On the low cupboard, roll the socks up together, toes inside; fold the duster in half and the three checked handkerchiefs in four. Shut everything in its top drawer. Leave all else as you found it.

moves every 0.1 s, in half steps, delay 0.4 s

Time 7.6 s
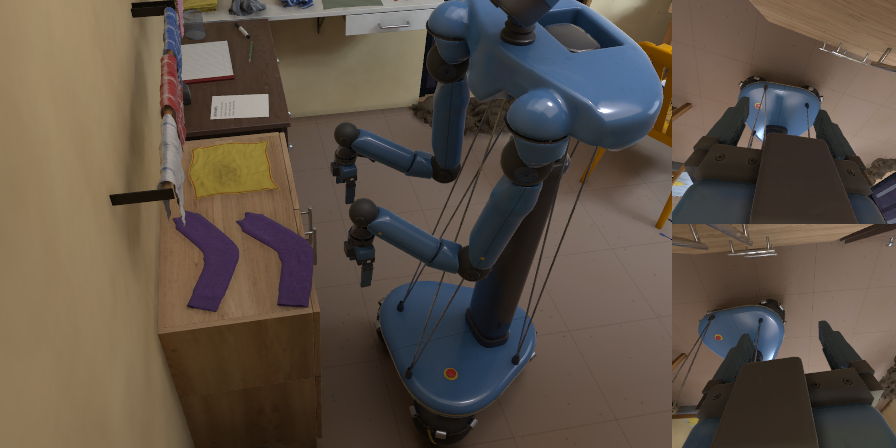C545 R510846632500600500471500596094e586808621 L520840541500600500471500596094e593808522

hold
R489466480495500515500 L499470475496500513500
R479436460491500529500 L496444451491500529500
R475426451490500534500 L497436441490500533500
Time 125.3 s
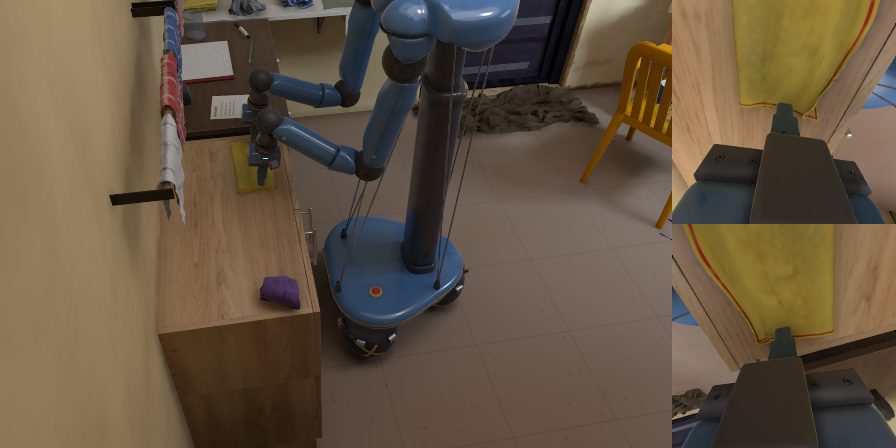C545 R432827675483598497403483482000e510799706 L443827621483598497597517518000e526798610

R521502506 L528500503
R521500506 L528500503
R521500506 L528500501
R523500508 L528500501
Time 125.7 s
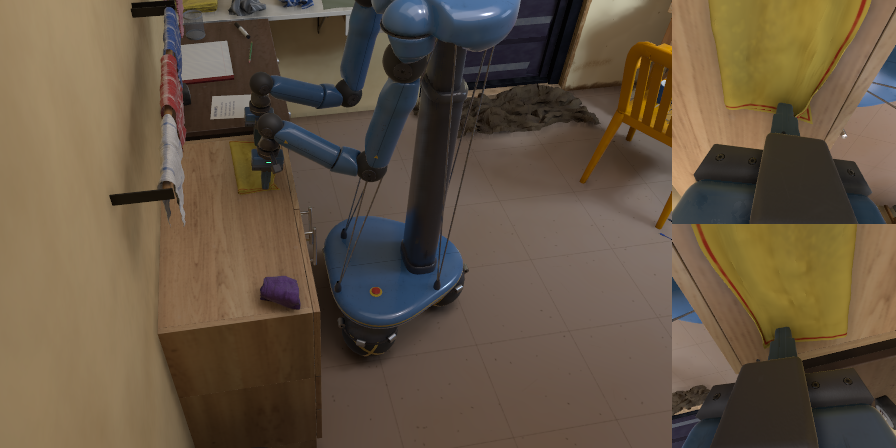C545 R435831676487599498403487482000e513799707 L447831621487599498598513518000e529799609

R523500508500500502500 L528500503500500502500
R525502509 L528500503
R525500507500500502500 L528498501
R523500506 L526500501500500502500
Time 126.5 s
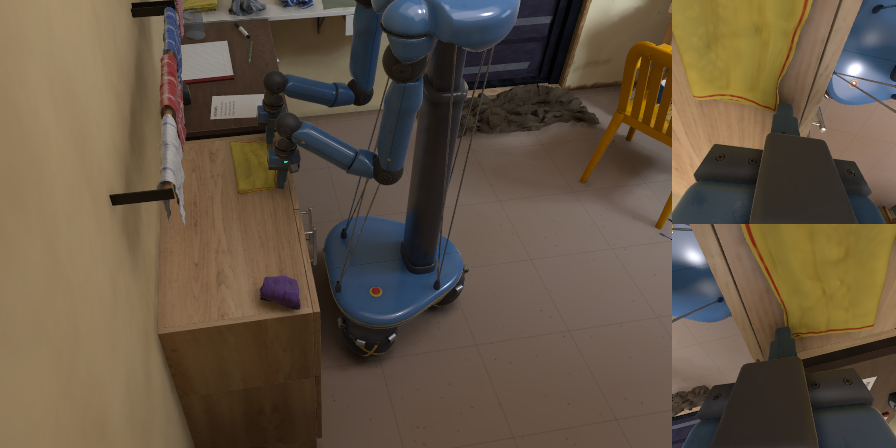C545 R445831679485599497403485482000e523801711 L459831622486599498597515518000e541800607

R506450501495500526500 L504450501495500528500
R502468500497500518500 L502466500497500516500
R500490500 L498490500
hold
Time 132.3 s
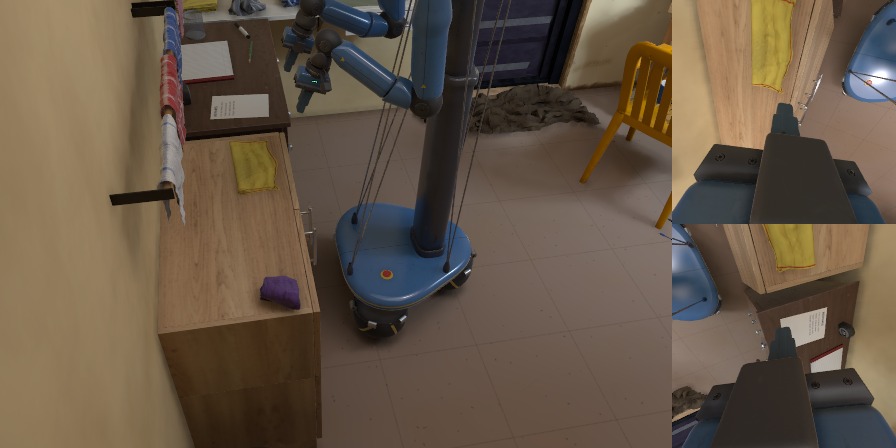C545 R461774701463593493409462483000e547752739 L474774644464593493591537517000e565753625

hold
hold
hold
R500496500 L500496500
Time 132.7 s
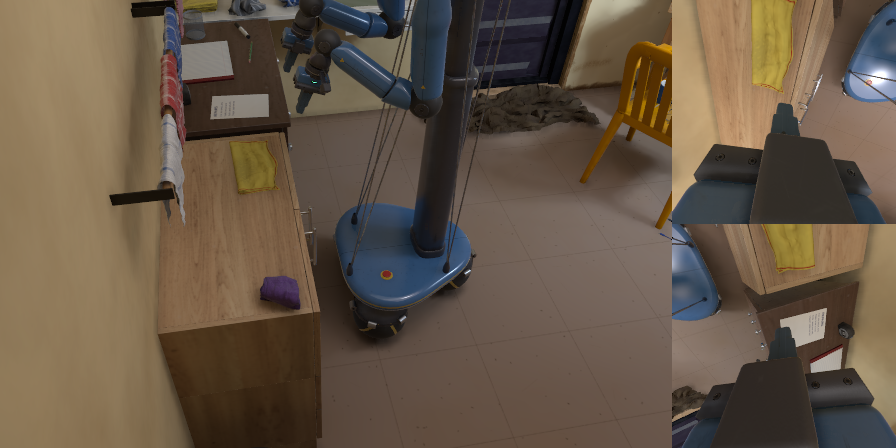C545 R461774701463593493409462483000e547752739 L474774643464593494591537517000e565753625

R502484502e500484500 L502484502e500484500
R502472502e502472500 L502472502e502472500
R500474500e502470500 L500474500e502472500
R500488500e500484500 L500488498e500484500
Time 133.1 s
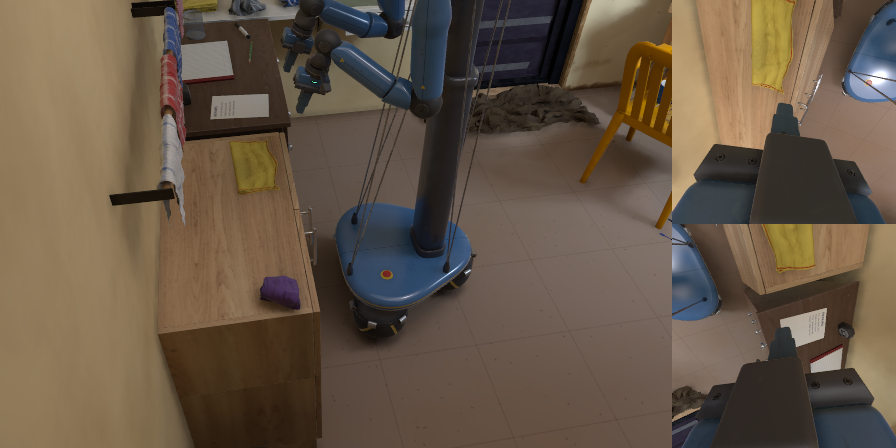C545 R461774701463593493409463483000e547752739 L474774643464593494591537517000e565753625

hold
hold
hold
R500498500
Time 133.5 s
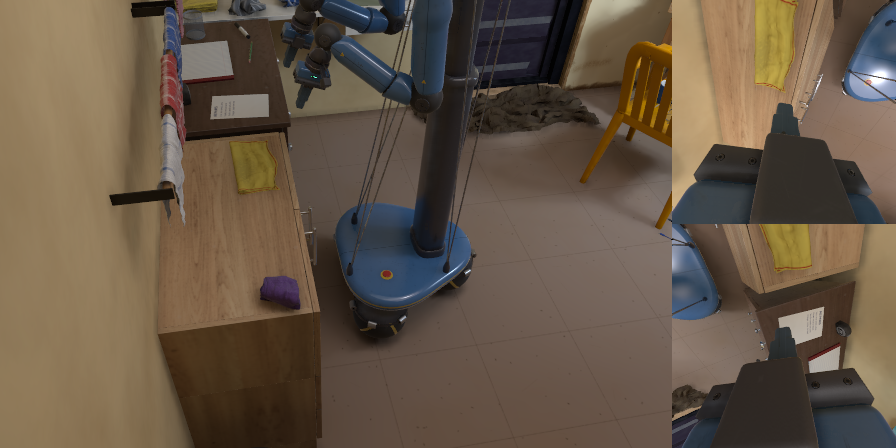C545 R461770701463593493409462483000e547748739 L474770643464593494591537517000e565748625

R500496500 L500496502
R480474488499500506500 L478474498499500506500
R456448476498500512500 L449446491498500512500
R443434469497500514500 L433434488497500514500
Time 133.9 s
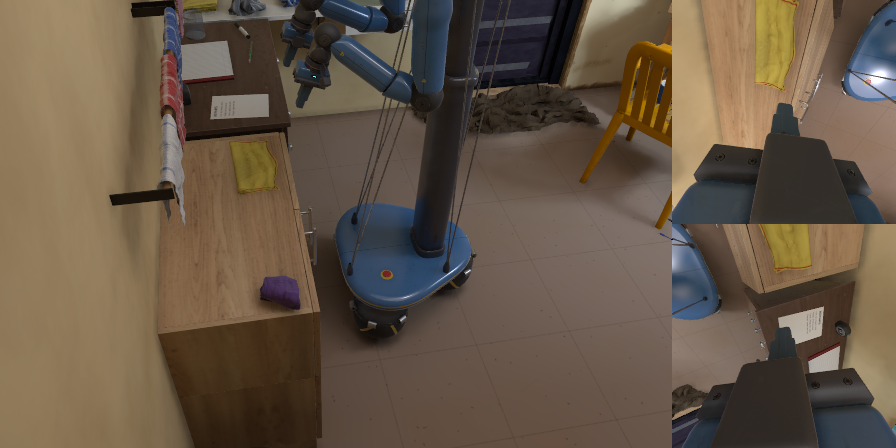C545 R461769701463593493409463483000e547747739 L474769643464593494591537517000e565747625

R439432468497500514500 L429434489497500516500
R439434468497500516500 L431434489497500516500
R442434471497500516500 L435434490497500516500
R446434474495500517500 L437436490497500518500
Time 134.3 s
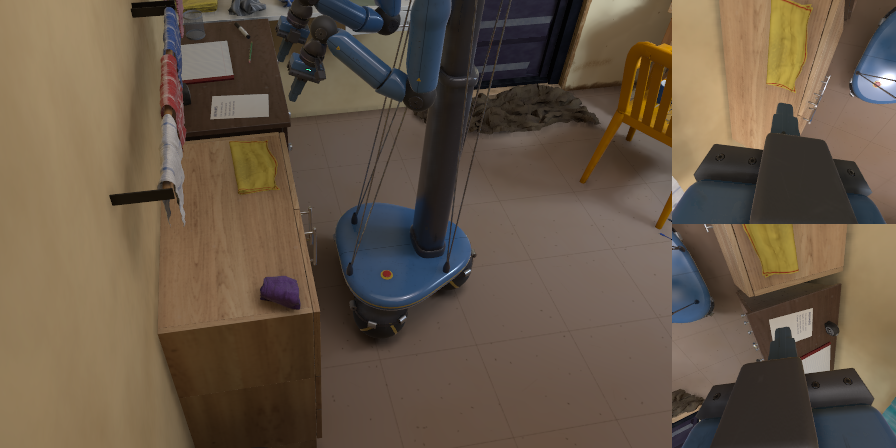C545 R456764699459591492411458483000e542748736 L469763642459591493590541516000e560748627

R446436474494500519500 L439436491498498520500
R444438473494500521500 L438436493498500522500
R444438473494500521540 L436438492498500522540
R443440477494500521500 L439442491498500522500
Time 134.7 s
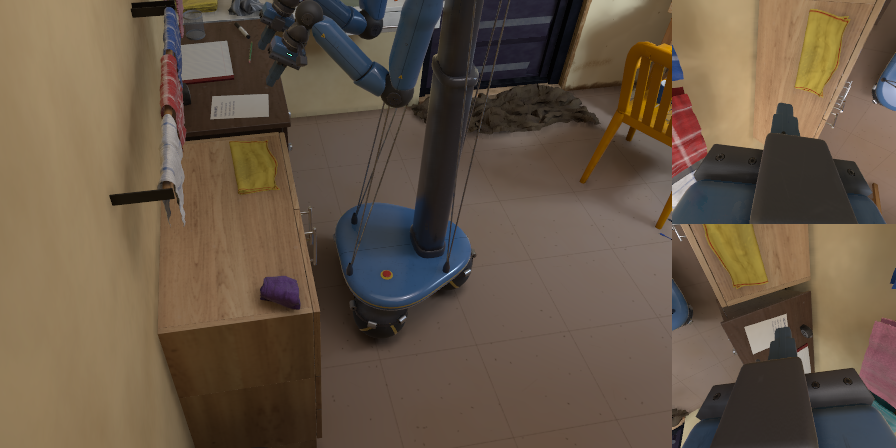C545 R443749692449586491416448484000e528747728 L453749640449586491584552515000e545747630

R443442479494500519500 L441442491498500520500
R447444480496500509500 L442442493500500510500
R451442481498500498500 L446442494502500498500
R451442481499500492500 L446442494503500492500
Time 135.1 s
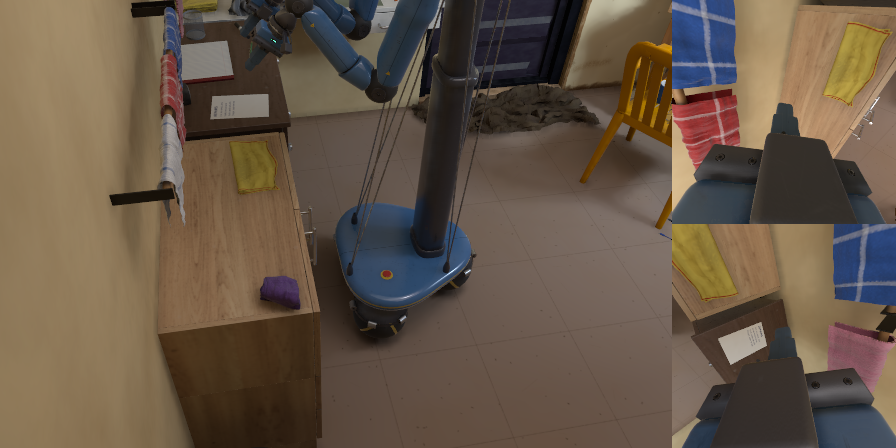C545 R429733685435575487426434487000e518745722 L438733638435575490574566515000e534745632

R449442480500500490500 L446442496504500491500
R449442480500500488500 L448442494504500491500
R450442483500500490500 L450444495504500491500
R454448485500500490500 L452448497502502490500
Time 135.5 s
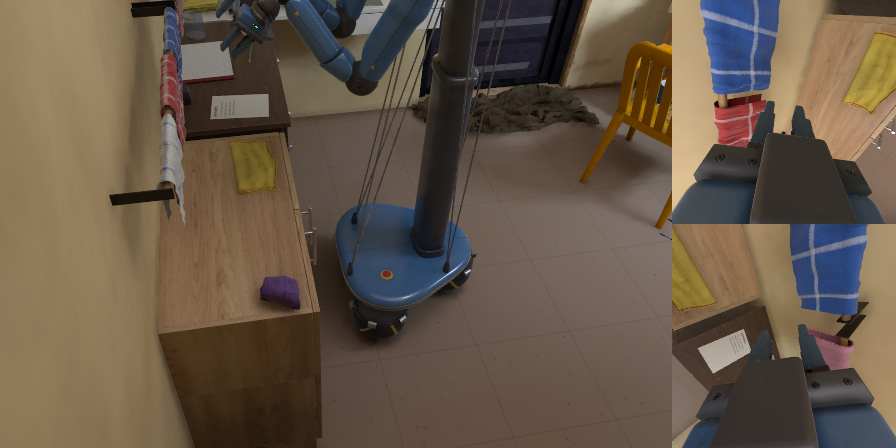C545 R417720681432572485429431489040e505740716 L425720636432572490571569515035e520740634

R458454486500498490500 L454454496502502490500
R457464488502498490500 L456462496504500491500
R459474488502500490500 L458474494504500491500
R461484491500500488500 L460486495502502488500
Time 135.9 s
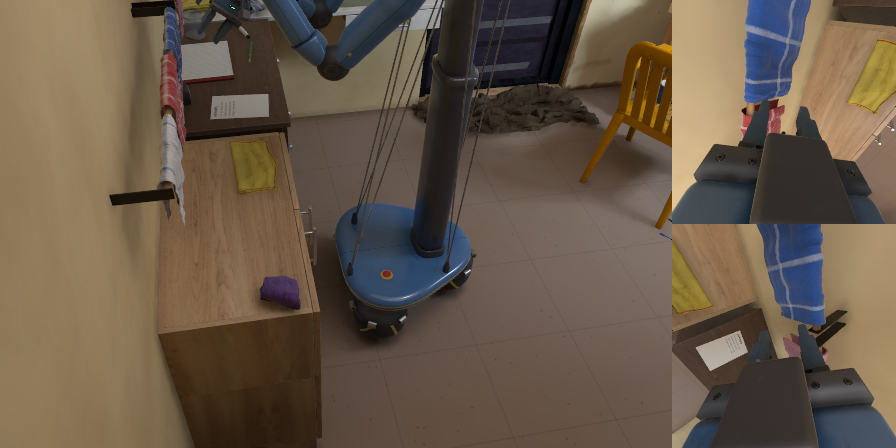C545 R407710677438577485424436489040e487728708 L415710635437577492575564517040e500728634

R461494493503498486500 L461496493503502486500
R461500493503498484500 L463500493503500484500
R463504491503500482500 L462502495503500482500
R467504494504500480500 L465502493504500480500
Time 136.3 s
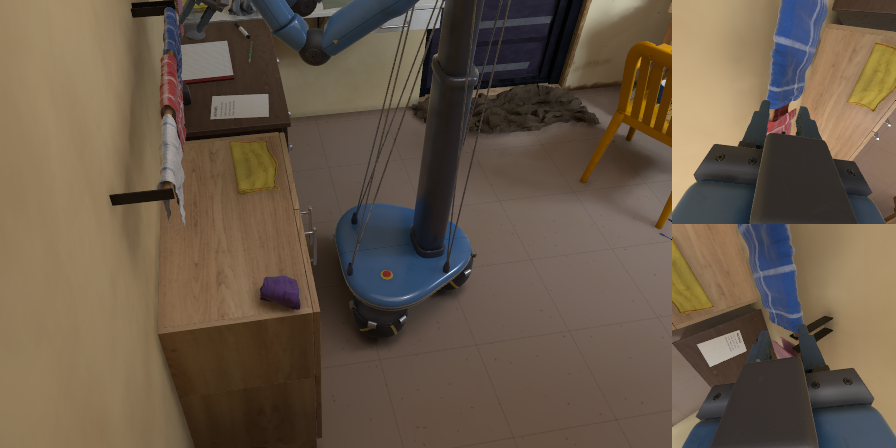C545 R396701674446583486418444488040e475716704 L404701634444583494581556517040e488716633

R469504494504498480500 L469504494502502480500
R472504495506498479500 L474504495502502478500
R480504496506500479500 L480504496504500478500
R488506498506500477500 L487506495502500476500
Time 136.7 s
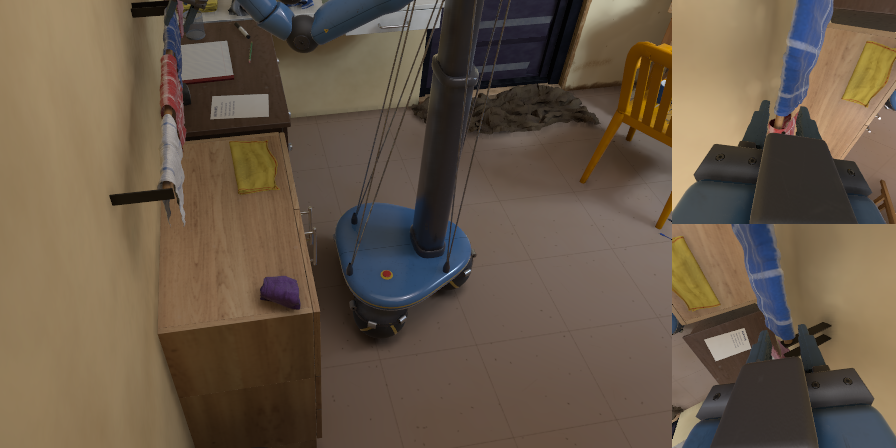C545 R389701672456589487412454486040e467705703 L396702633454589496587546518040e480705632

R494510499506500477500 L494510499502502476500
R498512502506500477500 L500512500502500476500
R504514503508500477500 L504514499500500476500
R506514503508500479500 L504514499500500478500
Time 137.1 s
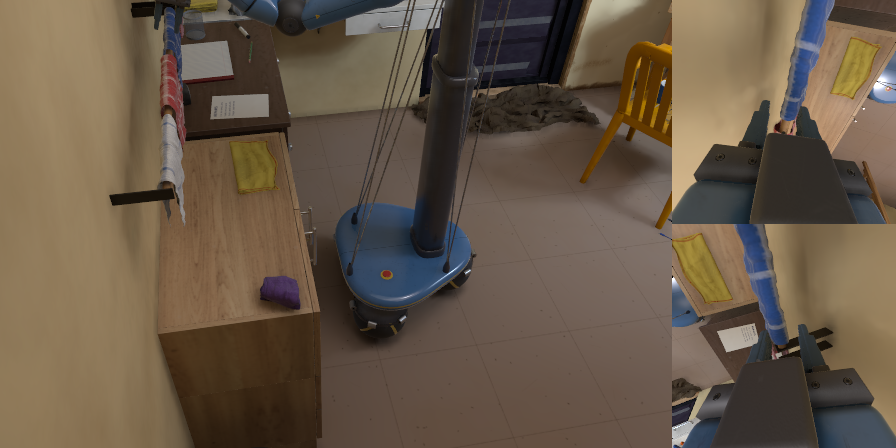C545 R382703671473596491405472484040e460693702 L389703631472596499594528518040e473692630

R504514501508500479500 L504514501500500478500
R504508501505500485500 L504508501501500484500
hold
hold
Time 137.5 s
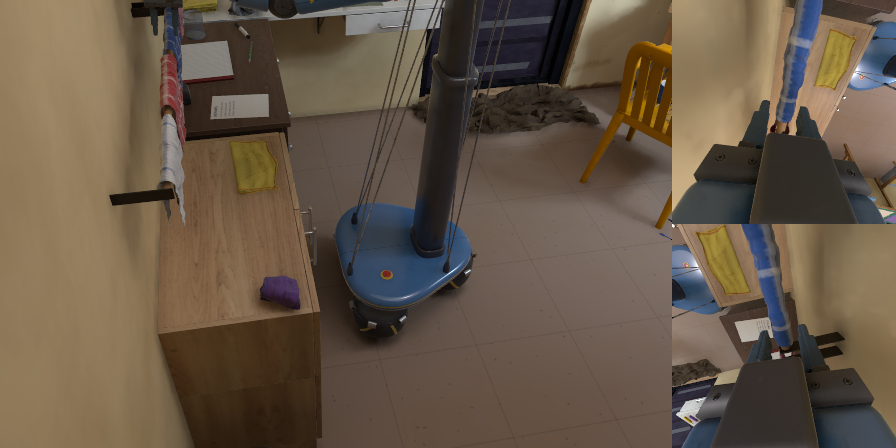C545 R382706671491600497402491482040e456680701 L389706631491600500598509518040e469680629

hold
hold
R500516502500500500503 L500512498498500500503
R498532502 L500526498
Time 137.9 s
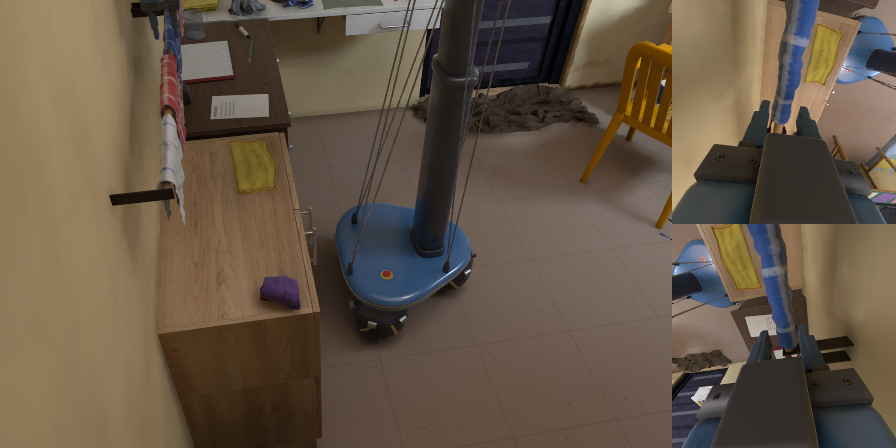C545 R382708671500600500402500482040e454670700 L389708631500600500598500518040e467669629

R498540502 L500532500
R498538502 L500532500
R500534500 L500526500
R502526500 L502520500
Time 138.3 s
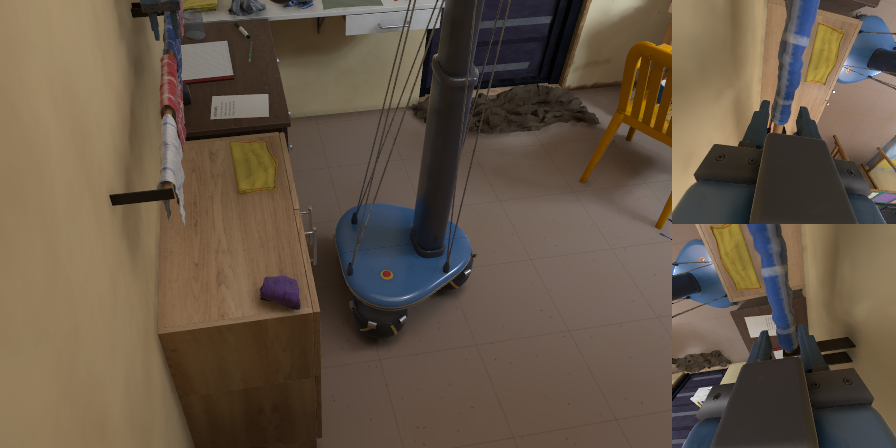C545 R382710672500600500402500482040e454671700 L390709631500600500598500518040e467670629

R502512500 L502510500
hold
R502500500
R502500500500500500497 L502498500500500502497
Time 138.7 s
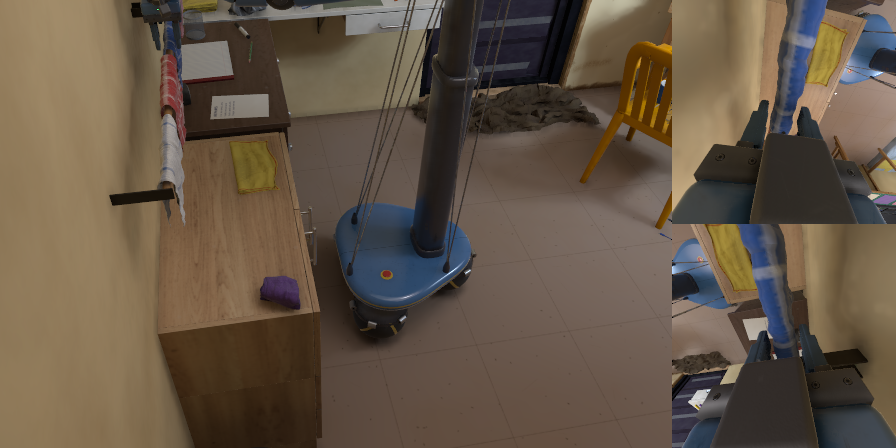C545 R382718672500600500402500482043e455675701 L389716631500600500598500518043e467674629

R500500500500500500496 L500498500500500502496
L500500500500500500500
L502500500500500498497
R502498500
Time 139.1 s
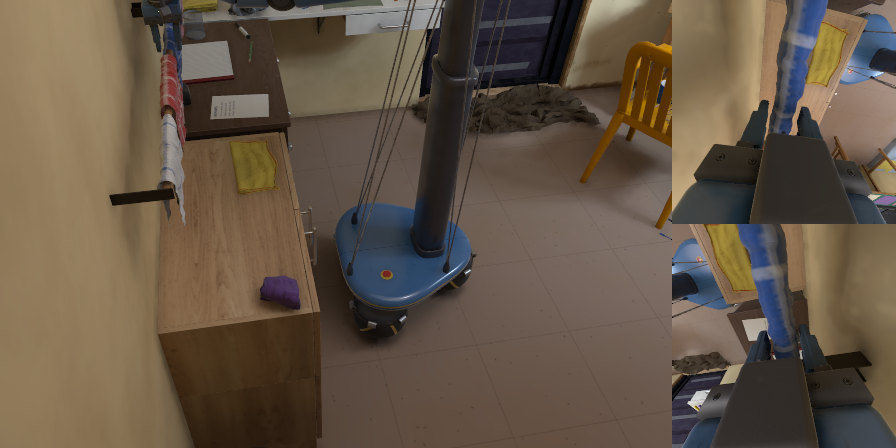C545 R382719672500600500402500482043e455676701 L390717631500600500598500518043e468675629

R502498500500498500497 L500498500500500500497
hold
R500498500500500500497 L502498500500500500497
hold
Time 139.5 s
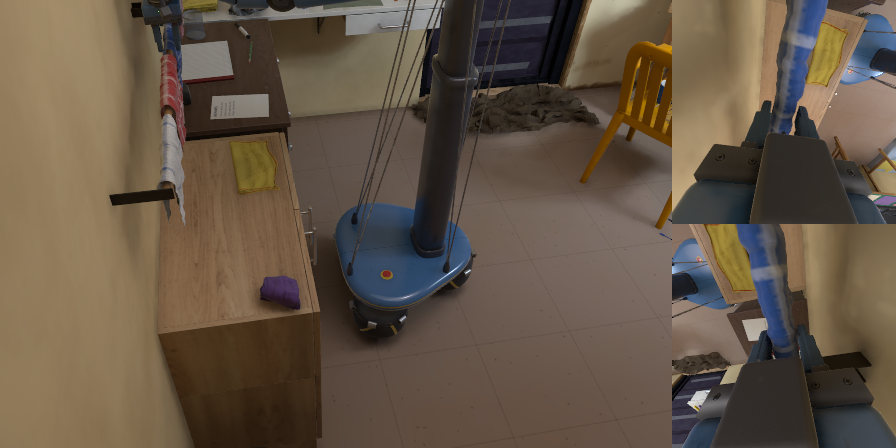C545 R382719672500600500402500482039e455676701 L390717631500600500598500518036e468675629

R502500500500500500497
L500500500
hold
hold
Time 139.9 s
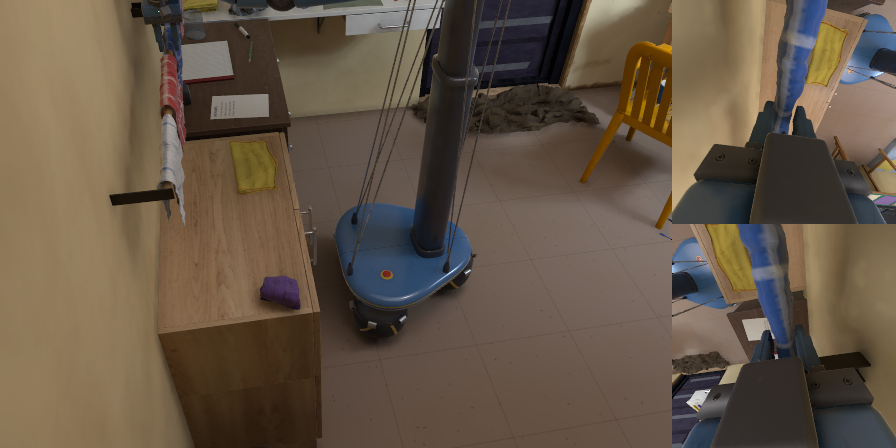C545 R382719672500600500402500482033e455676701 L390717631500600500598500518030e468675629

L502498500500500502497
L502498500500500502497
R504498501500500500497 L500500500500500500500
R506498501
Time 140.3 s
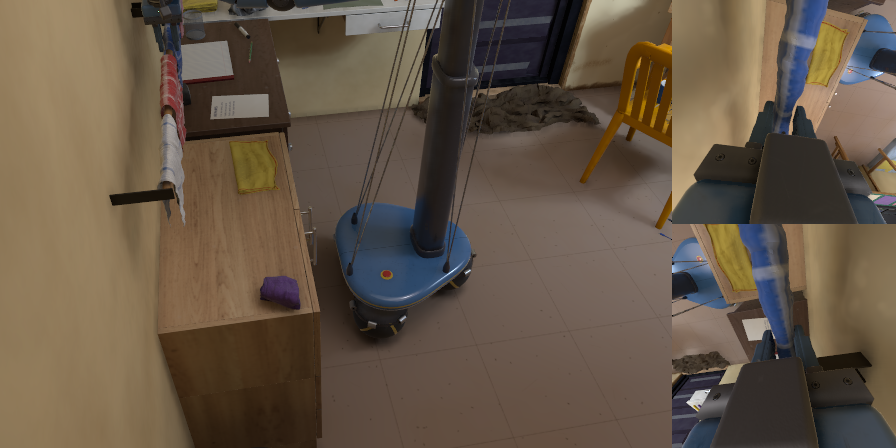C545 R382719672500600500402500481030e455676701 L389717631500600500598500518030e468675629

R506494501
R502490500
R502488500
R502488500500500500497 L502498500500500500497
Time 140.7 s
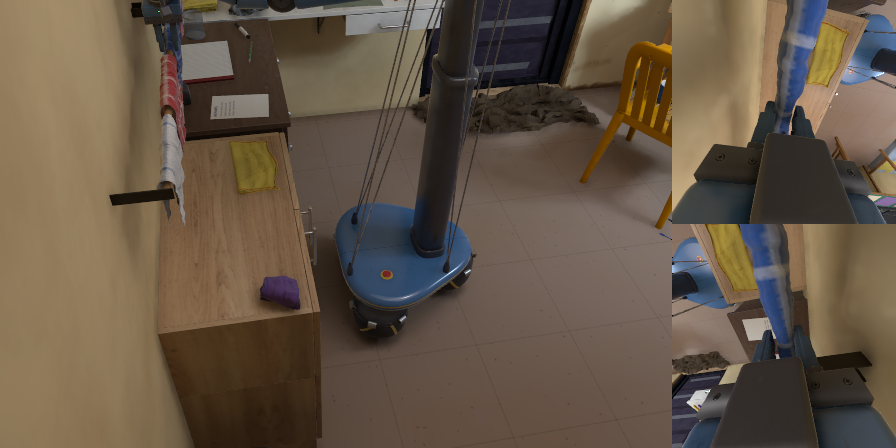C545 R382719672500600500402500481030e455677701 L389717631500600499598500518027e468676629

R498492500
R498496500500500500497
hold
R502498500500500500497
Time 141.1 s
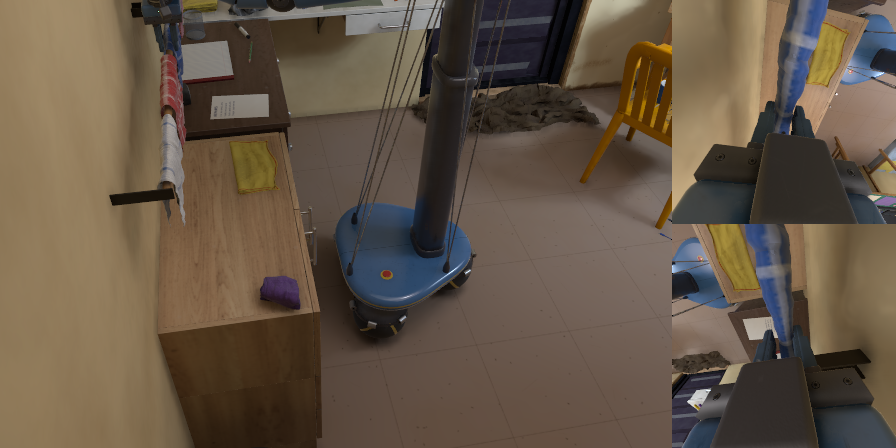C545 R382718672500600500402500481025e455677701 L389717631500600500598500518027e468675629

L502500500500500500497
hold
L502500500500500500497
hold
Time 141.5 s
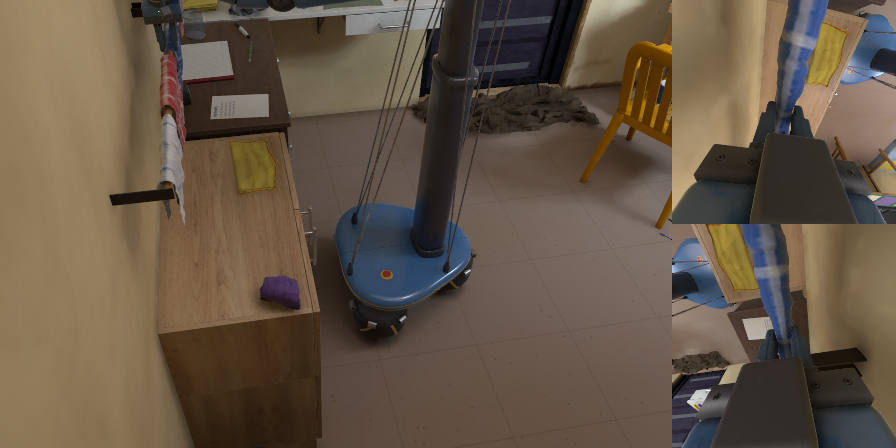C545 R382717672500600500402500481020e455675701 L389717631500600500598500518024e468675629

hold
hold
hold
hold
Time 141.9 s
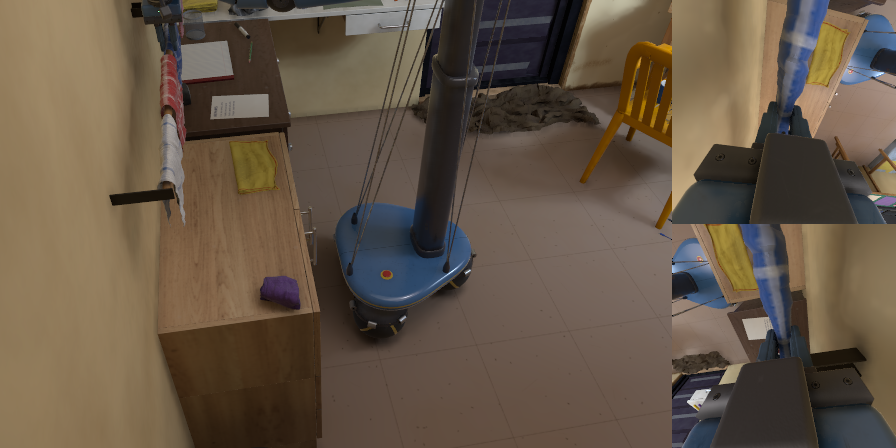C545 R382717672500600500402500482020e455675701 L389717631500600499598500518020e468675629

hold
R502496500 L502496500
R502494500 L502494500
R502492500 L502492500
R502488500 L502490500
R502488500 L502490500
R502492500 L502490500
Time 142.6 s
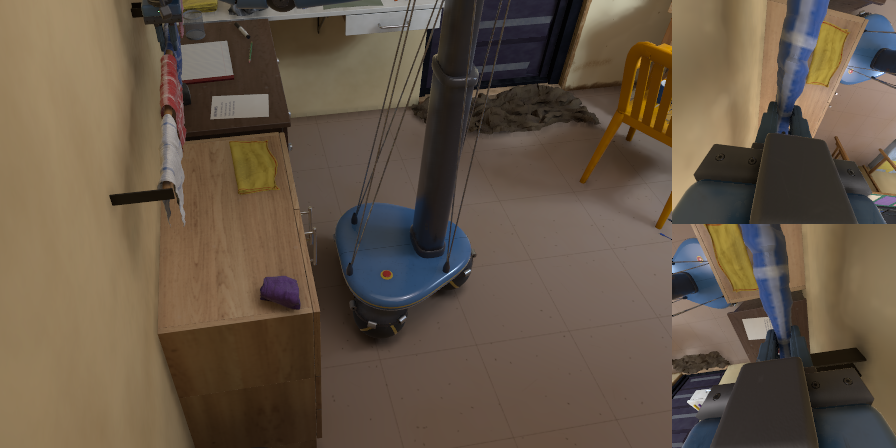C545 R382717672500600500402500481020e455675701 L389717631500600499598500518020e468675629

R502492500 L502490500
L502492500
R502494500500500500497 L502496500500500500497
L502496500
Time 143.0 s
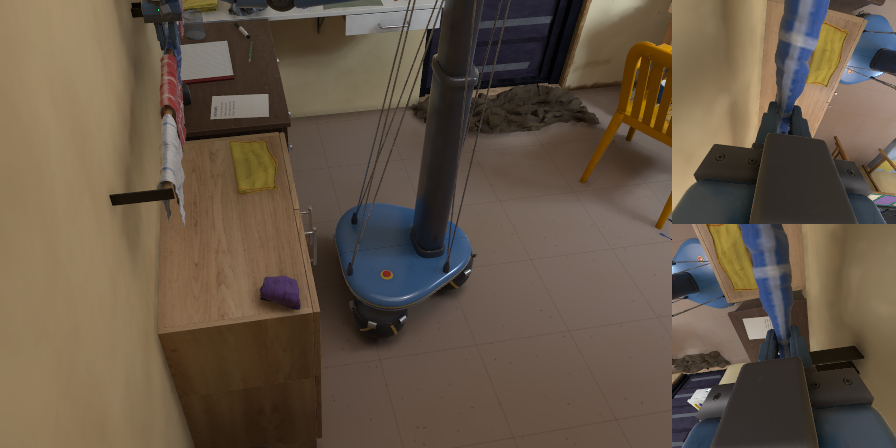C545 R382715672500600500402500482020e454674701 L389716631500600500598500518020e468675629

R500496500 L500496500
R500496500500500500497 L500496500500500500497
R502496500 L502496500
R502498500500500500497 L502496500500500500497
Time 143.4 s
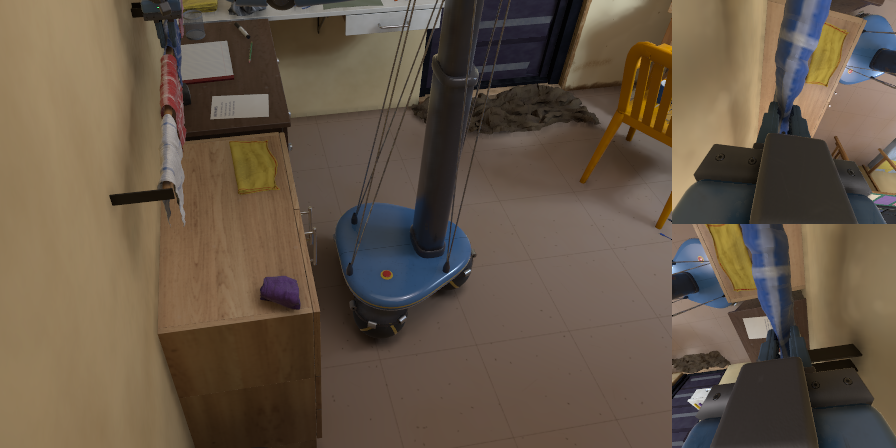C545 R382714672500600500402500481019e454674701 L390714631500600500598500518018e468674629

R500496500 L500496500
R500496500500500500497 L500496500500500500497
R502496500 L502496500
R502494500500500500497 L502496500500500500497
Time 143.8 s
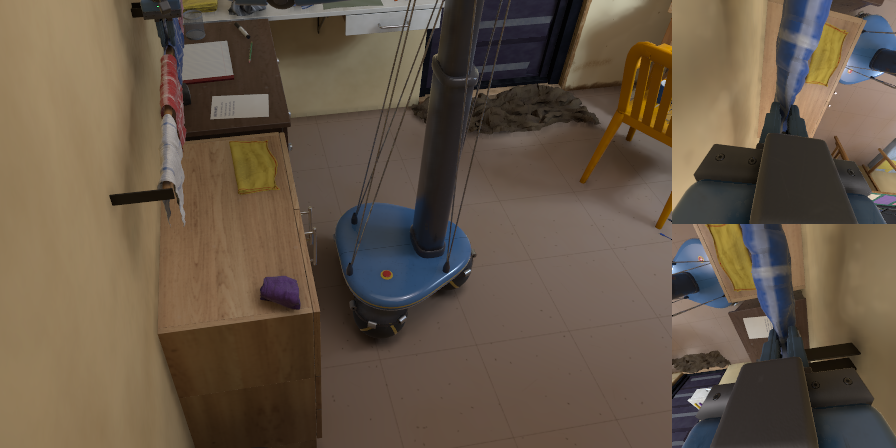C545 R382713672500600500402500481014e454673701 L390714631500600500598500518014e467674629

R500492500 L502494500
R500492500 L502492500
R500490500 L502492500
R498488500 L500492498
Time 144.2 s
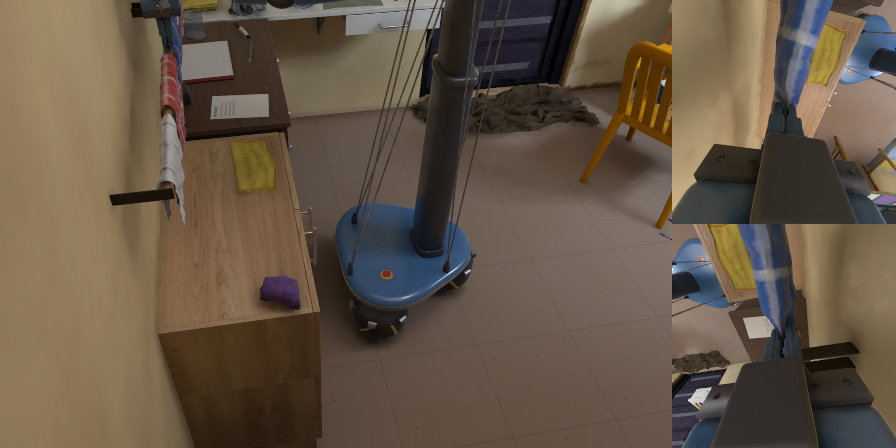C545 R382713672500600500402500481008e454673701 L389713631500600500598500518006e467673629

R498492500
L500496500
hold
hold
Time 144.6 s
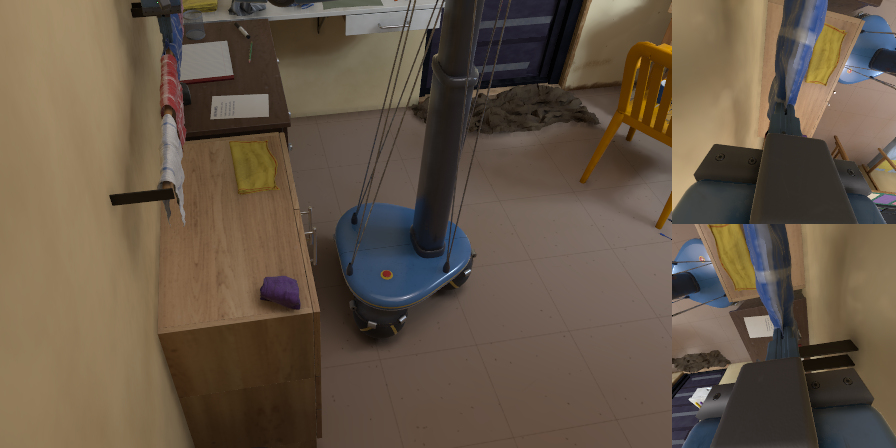C545 R382711672500600500402500481002e454672701 L390711631500600500598501518002e467672629

R502498500
hold
hold
R498490498495500513497 L496490499499500514497
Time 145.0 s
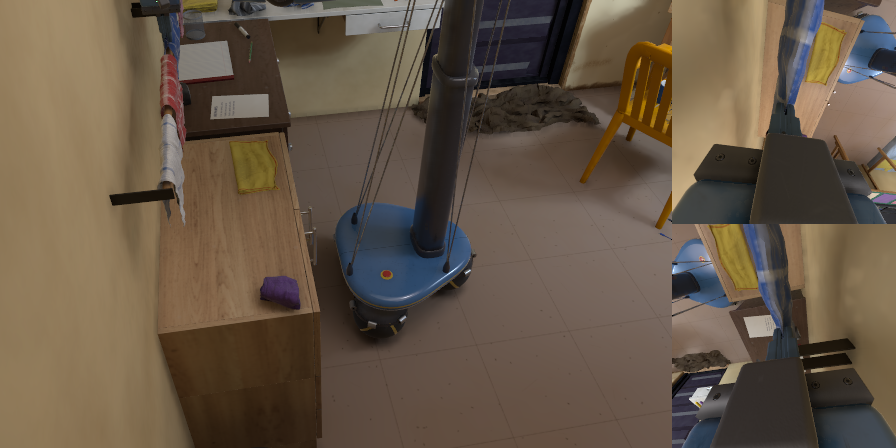C545 R382710672500600500402500481002e454671700 L389710631500600500598500518002e467672629

R496482497491500527500 L494482501499500528500
R498478498490500531500 L498478502500500533500
R498474500490502531500 L498474502500500535500
R500466500491502529500 L500466500500500533500
